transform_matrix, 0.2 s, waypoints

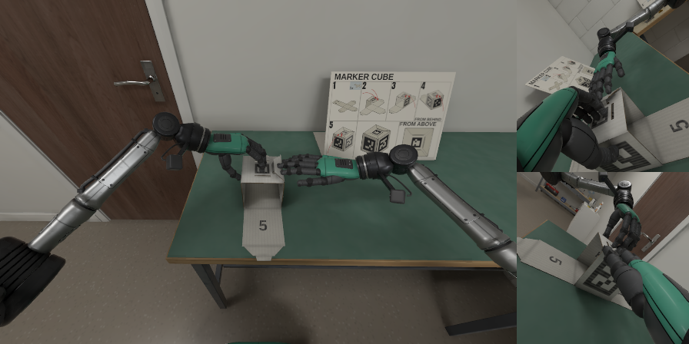R 507 -141 858, 9 43 -90, 19 88 44, 31, tips 55 104 75, 26 143 96, 4 155 99, -18 145 97, -40 123 85. L 524 24 913, 6 -38 -92, -15 91 -38, 50, tips 15 -14 124, 21 -79 125, 4 -79 125, -13 -80 122, -27 -82 109. Base. Head 0 34. Camera 163 0 1258, 72 0 -69, 0 -100 0
right matrix: -0.977 0.190 0.092 0.507 0.211 0.878 0.430 -0.141 0.001 0.440 -0.898 0.858; gripper: 0.031; thumb: 0.055 0.104 0.075; index: 0.026 0.143 0.096; middle: 0.004 0.155 0.099; ring: -0.018 0.145 0.097; little: -0.040 0.123 0.085
left matrix: -0.988 -0.146 0.057 0.524 -0.157 0.912 -0.379 0.024 0.003 -0.383 -0.924 0.913; gripper: 0.050; thumb: 0.015 -0.014 0.124; index: 0.021 -0.079 0.125; middle: 0.004 -0.079 0.125; ring: -0.013 -0.080 0.122; little: -0.027 -0.082 0.109
base: 0.000 0.000 0.000
head: 0.001 0.592

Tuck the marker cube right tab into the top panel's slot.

right matrix: -0.978 0.190 0.090 0.507 0.210 0.880 0.425 -0.140 0.001 0.434 -0.901 0.854; gripper: 0.030; index: 0.027 0.143 0.097; middle: 0.004 0.154 0.101
left matrix: -0.988 -0.146 0.057 0.524 -0.157 0.912 -0.379 0.024 0.004 -0.383 -0.924 0.913; little: -0.027 -0.083 0.109
head: 0.003 0.592
